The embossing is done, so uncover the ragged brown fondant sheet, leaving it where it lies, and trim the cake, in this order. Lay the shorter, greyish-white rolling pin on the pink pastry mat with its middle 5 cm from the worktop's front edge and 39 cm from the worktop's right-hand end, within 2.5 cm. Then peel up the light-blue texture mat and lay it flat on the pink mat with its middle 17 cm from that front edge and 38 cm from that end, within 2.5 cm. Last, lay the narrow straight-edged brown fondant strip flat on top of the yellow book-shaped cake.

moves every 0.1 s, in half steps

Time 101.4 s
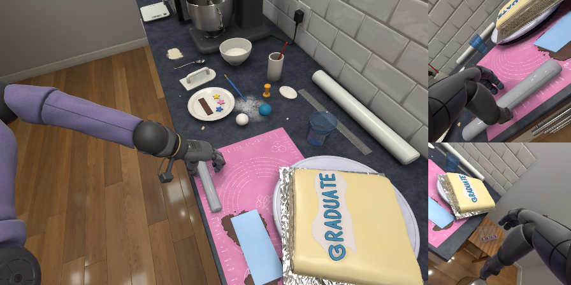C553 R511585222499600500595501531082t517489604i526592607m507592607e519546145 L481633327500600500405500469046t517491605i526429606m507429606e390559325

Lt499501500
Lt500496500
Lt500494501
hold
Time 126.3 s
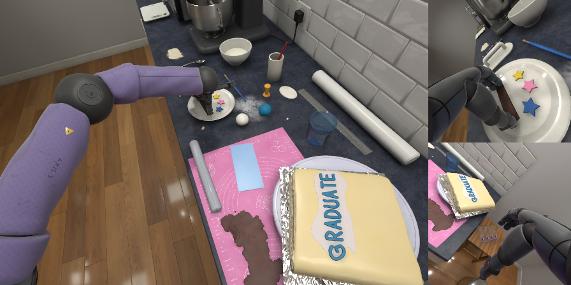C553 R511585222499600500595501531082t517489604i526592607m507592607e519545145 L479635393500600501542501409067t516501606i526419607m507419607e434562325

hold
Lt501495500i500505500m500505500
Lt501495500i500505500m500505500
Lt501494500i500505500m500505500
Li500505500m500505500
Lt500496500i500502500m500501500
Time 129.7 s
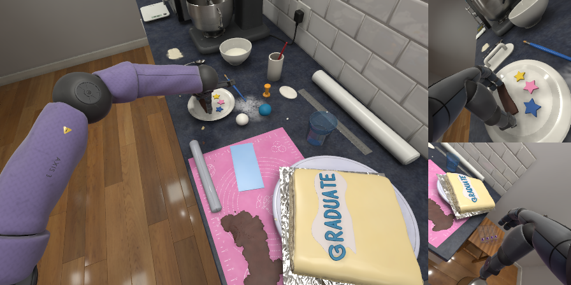C553 R511585222499600500595501531082t517489604i526592607m507592607e519545145 L478634394499600501542501409065t517500606i526419607m507419607e434561325

L494496506t500495500i500505500m500505500
Lt500498500i500501500m500501500
Lt500495500i500503500m500502500
L499500496t500498500i500502500m500501500
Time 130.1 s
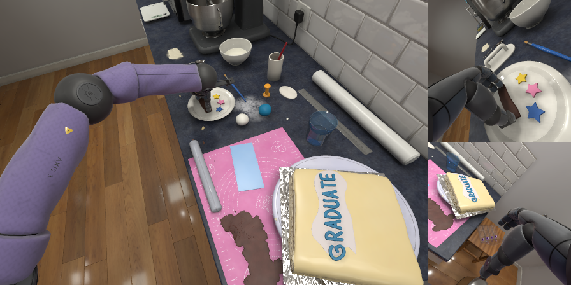C553 R511585222499600500595501531082t517489604i526592607m507592607e519545145 L478634395499600501542501409056t517495606i526424607m507424607e434562325

L497502497t500496500i500504500m500502500
L497504497t500501500i500501500
hold
hold
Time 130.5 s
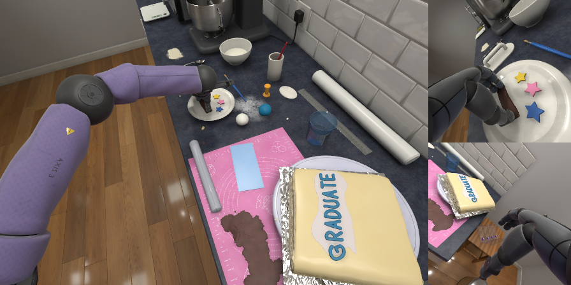C553 R511585222499600500595501531082t517489604i526592607m507592607e519545145 L478635395499600501542501409052t517493606i526426607m507426607e434563325

L499498496t499496500i500505500m500505500
hold
Lt500495500i500505500m500505500
Li500505500m500505500
Lt500495500
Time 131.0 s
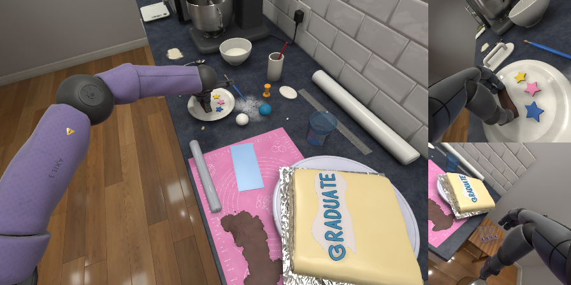C553 R511585222499600500595501531082t517489604i526592607m507592607e519545145 L478635395499600501542501409045t517491606i526431607m507431607e434563325

Lt500498500i500502500m500501500
Lt500495500i500503499m500502499
Lt500495500i500503499
hold
Lt500495500i500503500
Lm500501500
L497496497
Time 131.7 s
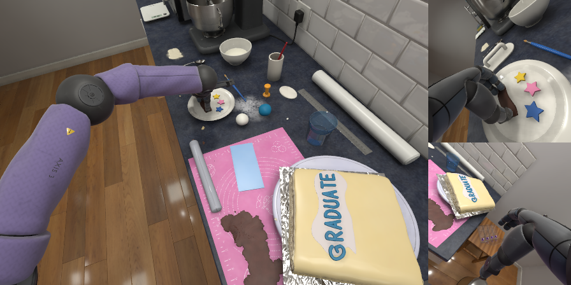C553 R511585222499600500595501531082t517489604i526592607m507592607e519545145 L478635395499600501542501409039t516488606i526434606m507434606e434563325

L497488497t500499500i500499500m500499500
L497482497t500503500i500495500m500495500
L499484496t500507500i500492500m500492500
L499490496t500507500
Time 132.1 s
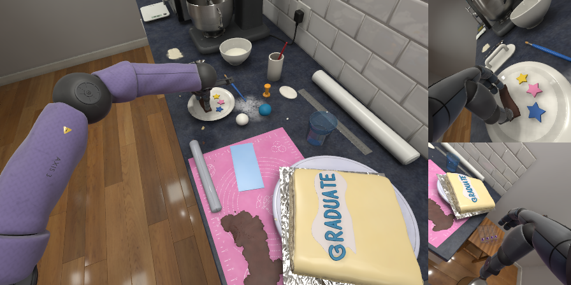C553 R511585222499600500595501531082t517489604i526592607m507592607e519545145 L478633395499600501542501409047t516491606i526428606m507428606e433562325

hold
hold
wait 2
L498494494497500499500t500506500i500494500m500494500
L499492492492502496500t500514499i500486500m500486500
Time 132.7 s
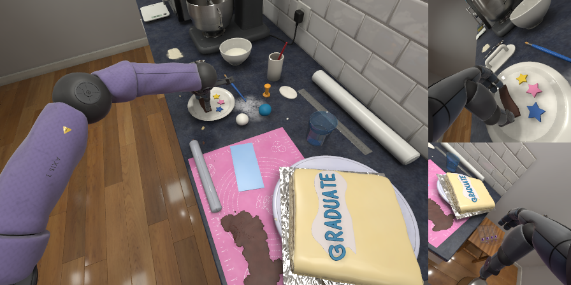C553 R511585222499600500595501531082t517489604i526592607m507592607e519545145 L478633395500600500541500409054t516495606i526425606m507425606e433561325

L501492491490502495500
L501494491491500497500
L501494491492500496500i500497500m500497500
L501494491492502494500
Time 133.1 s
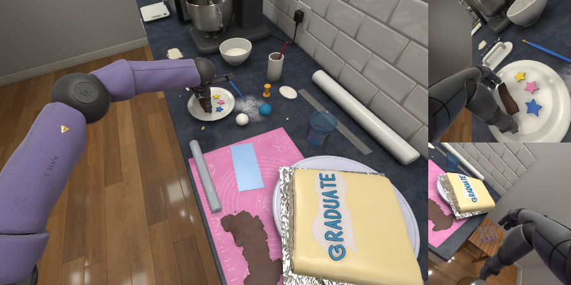C553 R511585222499600500595501531082t517489604i526592607m507592607e519545145 L478632393503600493541493409079t516507605i526412606m507412606e432562326

L501492489492502494500
L499494490492500496500
L500498494
L499504496498500501500
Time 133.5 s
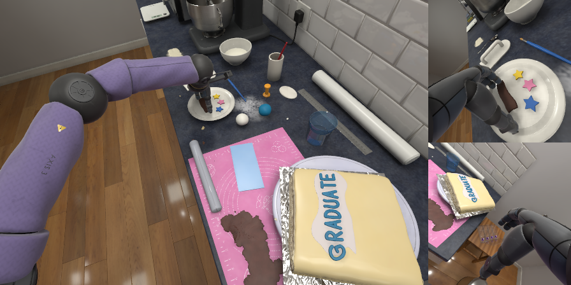C553 R511585222499600500595501531082t517489604i526592607m507592607e519545145 L479632392505599488540487409080t516508605i526412606m507412606e431562326

L499506496
L499506496
hold
hold
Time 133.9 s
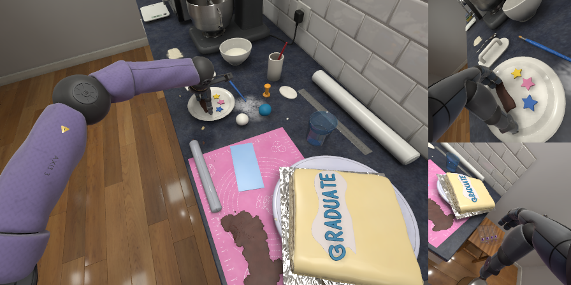C553 R511585222499600500595501531082t517489604i526592607m507592607e519545145 L479634392505599488540487409080t516508605i526412606m507412606e432563326

L497498497
L498500494500502500500
L499500490499512498500
L501498483499522498500
L500498481498528501500
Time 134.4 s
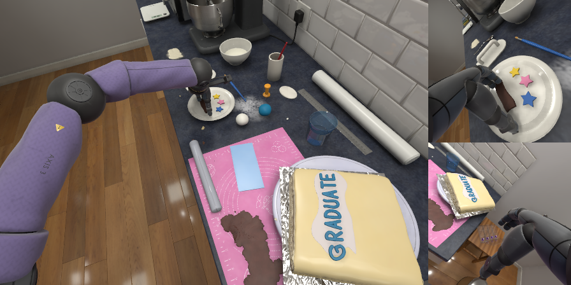C553 R511585222499600500595501531082t517489604i526592607m507592607e519545145 L479634391504599487532487406081t516508605i526411606m507411606e429562327

L500500481498528501500
L500500481498528501500
L500500481497528499500
L500500481499528498500i500501501
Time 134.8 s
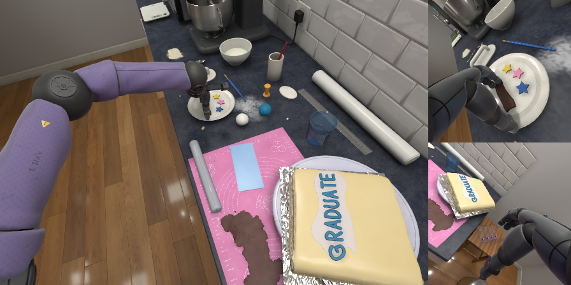C553 R511585222499600500595501531082t517489604i526592607m507592607e519545145 L480634387501599487512487402081t516508605i526411606m507411606e423561327

L497500480500526500500
L499500479498520501500i500502501m500502501
L501500478
L501500478498506501500
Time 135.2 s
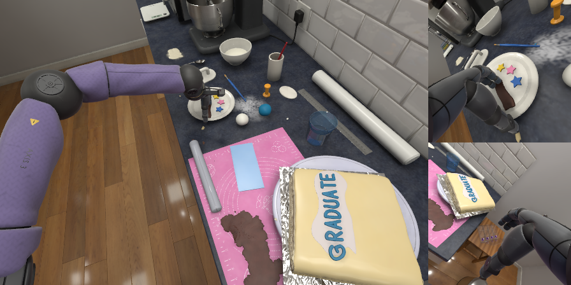C553 R511585222499600500595501531082t517489604i526592607m507592607e519545145 L480633384499599487498487401081t516508605i526411607m507411607e418560328

L499500479
L497500486497502499500i500503501m500503501
L497500491
Li500503500m500503500
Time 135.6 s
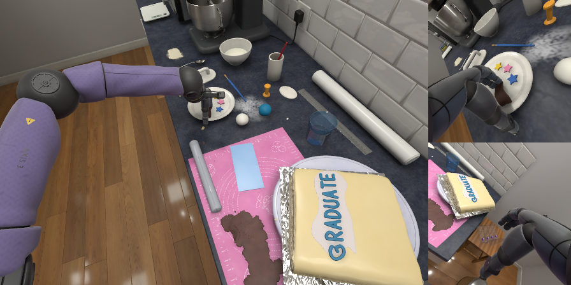C553 R511585222499600500595501531082t517489604i526592607m507592607e519545145 L480633382500599487496487401080t516508605i526412607m507412607e417560328

hold
hold
hold
hold
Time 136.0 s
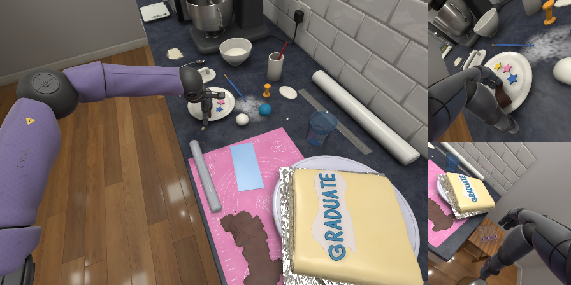C553 R511585222499600500595501531082t517489604i526592607m507592607e519545145 L480633382500599487496487401079t516508605i526413607m507413607e417560328

hold
hold
Li500500501m500501500
Li500500501m500500501
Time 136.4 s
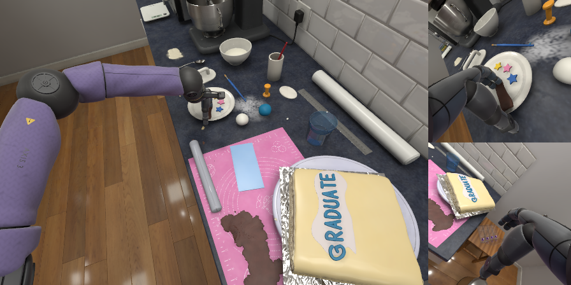C553 R511585222499600500595501531082t517489604i526592607m507592607e519545145 L480633382500599487496487401079t516508605i526413607m507413607e417560328

Li500499500m500499500
hold
L496500495
L496500489498502501500
L496500482
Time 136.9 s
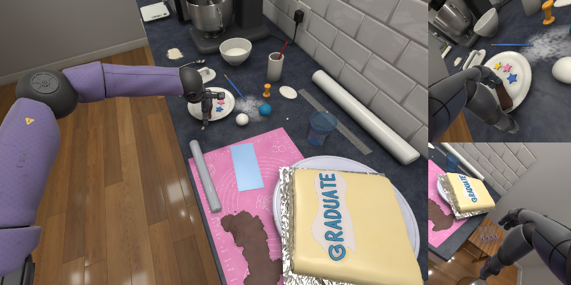C553 R511585222499600500595501531082t517489604i526592607m507592607e519545145 L480633381499599487495487401081t516508605i526412606m507412606e416560328

L496500480498502501500
L495500479498502501500e501492497
L497500478498502501500e501492497
L497500478498502501500i500502500m500502500
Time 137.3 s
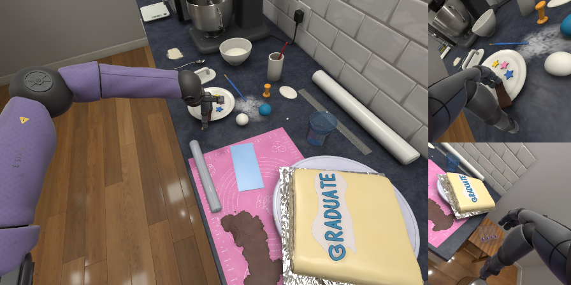C553 R511585222499600500595501531082t517489604i526592607m507592607e519545145 L480633378499599487493487401081t516508605i526411606m507411606e415558328

L496500480500502500500
L496500480500502500500
L497500480498502501500
L496500482498502501500i500501501
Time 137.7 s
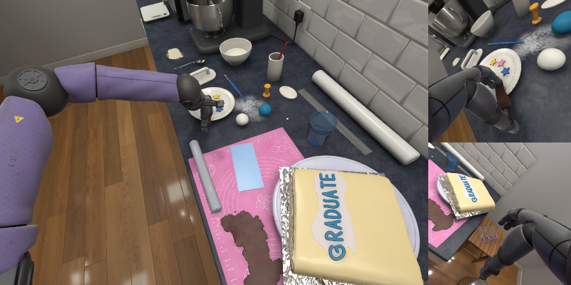C553 R511585222499600500595501531082t517489604i526592607m507592607e519545145 L480634374499599487491487401080t516508605i526412606m507412606e413557328

L496498489m500501501
hold
L496500495
hold
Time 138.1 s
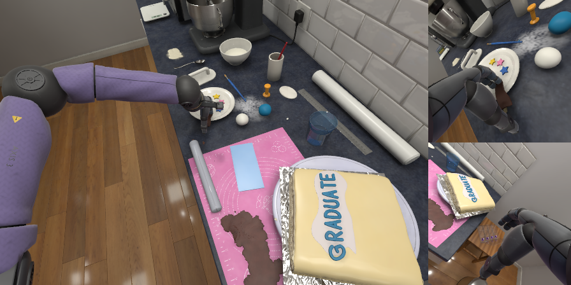C553 R511585222499600500595501531082t517489604i526592607m507592607e519545145 L480633373499599487491487401080t516508605i526412607m507412607e413557327

L496500499i500502500m500502500
L496500506
L494500513
L492500515
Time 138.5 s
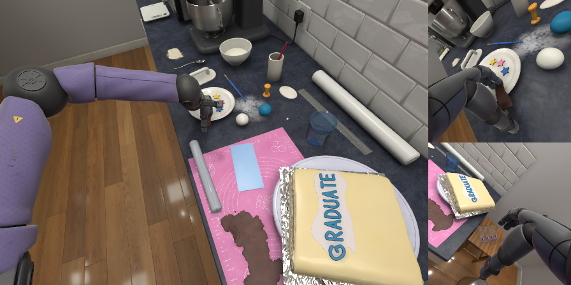C553 R511585222499600500595501531082t517489604i526592607m507592607e519545145 L480633375499599487490487401078t516508605i526414607m507414607e413558328

L492500515i500499500m500499500
L492500515
L492500515i500498500m500498500
L491500518
